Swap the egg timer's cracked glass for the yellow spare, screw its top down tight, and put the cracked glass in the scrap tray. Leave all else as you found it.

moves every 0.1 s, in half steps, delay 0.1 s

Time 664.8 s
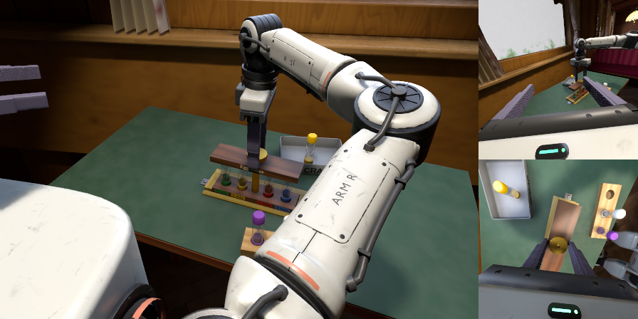C537 R510610400500600500495500400055e544549334 L414561388586513550551498414128e335622333

R500500500500392500500
R500500500502392500500
R500500500502392500500e502502500
R500500500500392500500
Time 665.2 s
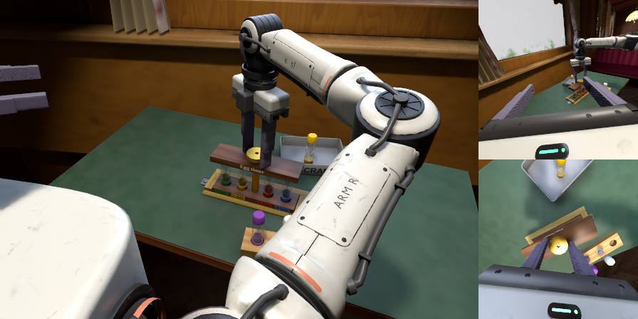C537 R510610400500600500571500429055e544551334 L414561388586513550551498414128e335622333

R500500500500392500500
R502500500500392500500
R500500500500392500500
R500500500500392500500
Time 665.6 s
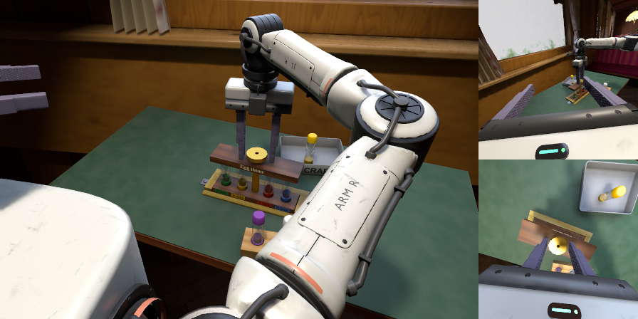C537 R510610400500600500600500505055e544552334 L414561388586513550551498414128e335622333

R500500500500392500500
R500500500500392500500
R500502500500392500500
R500500500500392500500e500496498
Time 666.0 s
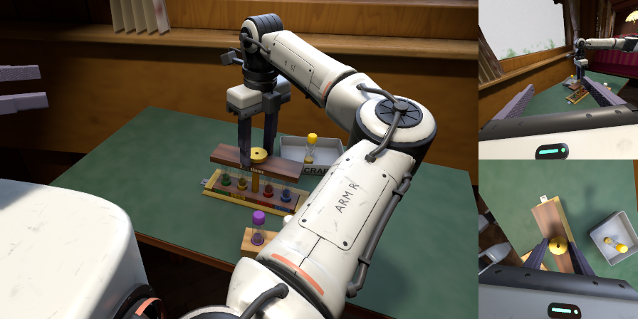C537 R510610400500600500564500577055e545554335 L414561388586513550551498414128e335622333

R500500500500392500500
R500498500500392500500
R500500500500392500500
R500500500500392500500
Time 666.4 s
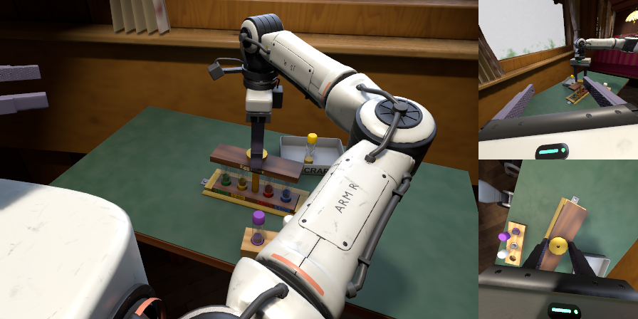C537 R510610400500600500486500599055e545554335 L414561388586513550551498414128e335622333

R500500500500392500500
R500500500500392500500
R500500500500392500500
R500502500500392500500
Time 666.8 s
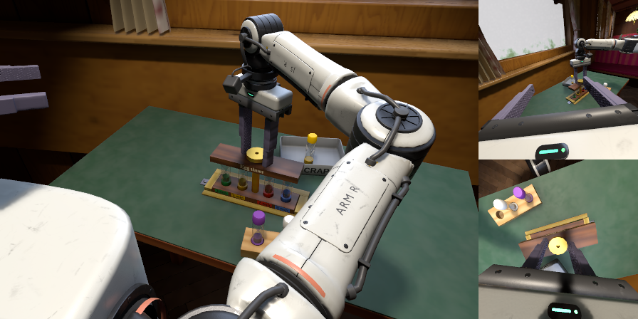C537 R510610400500600500417500556055e545555335 L414561388586513550551498414128e335622333

R500500500500394500500
R500500500500396500500
R500500500500412498500
R500500500500436498478
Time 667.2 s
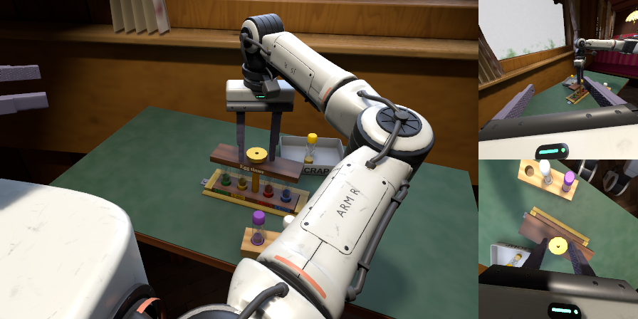C537 R510610400500600500403500478055e545557335 L414561388586513550551498414128e335622333

R500500500500462500500
R500500500500484500500
hold
R500500500
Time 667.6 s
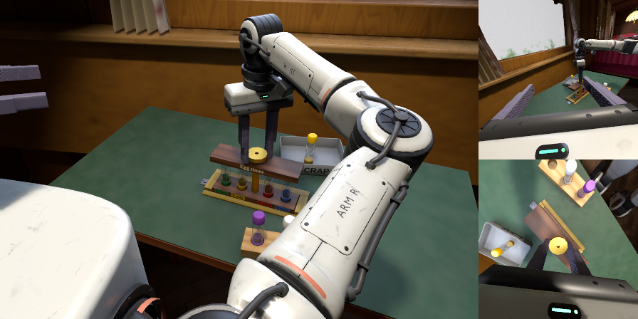C537 R510610400500600500406500466045e545557335 L414561388586513550551498414128e335622333

hold
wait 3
R500500500500524500500
R500500500500550500500e500494498
R500500500500576500500
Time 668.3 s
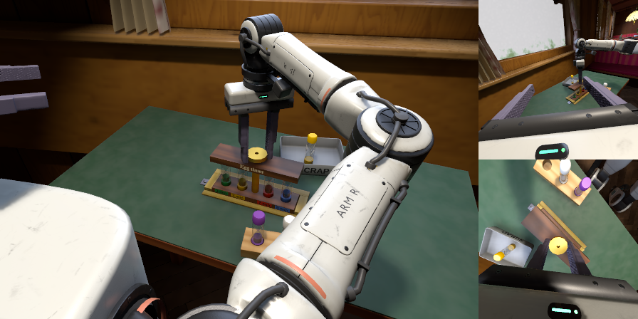C537 R510610400500600500401500484045e545556335 L414561388586513550551498414128e335622333

R500500500500598500500
R500500500500606500500
R500500500500608500500
R500500500500608500500e501490496
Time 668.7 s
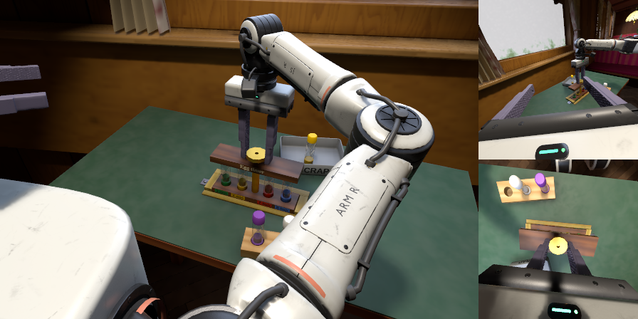C537 R510610400500600500426500567045e545556335 L414561388586513550551498414128e335622333

R500500500500608500500
R500500500500608500500
R500500500500610500500
R500500500500612500500
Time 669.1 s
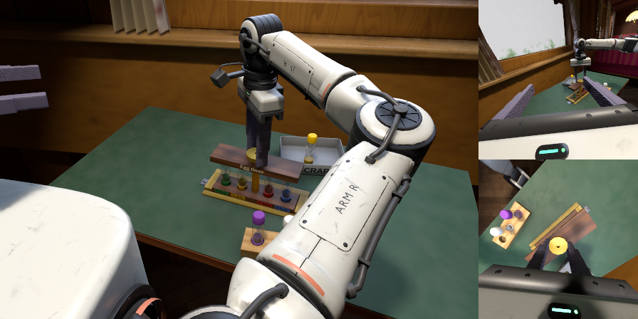C537 R510610400500600500486500599045e544554335 L414561388586513550551498414128e335622333

R500500500500472500500
hold
hold
hold
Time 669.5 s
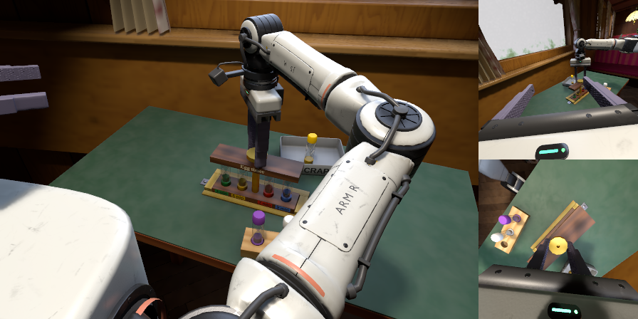C537 R510610400500600500473500596044e545555335 L414561388586513550551498414128e335622333

hold
R500500500500514500500
R500500500500526500500
R500500500500532500500
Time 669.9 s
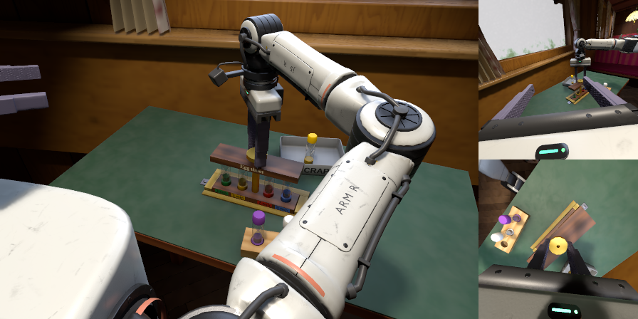C537 R510610400500600500479500598043e545555335 L414561388586513550551498414128e335622333

R500500500500536500500
R500500500500526500500
hold
hold
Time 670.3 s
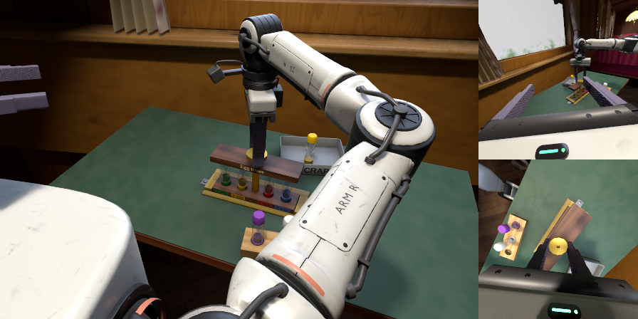C537 R510610400500600500492500600045e545554335 L414561388586513550551498414128e335622333

R502500500500508500521
hold
hold
hold
R498498500
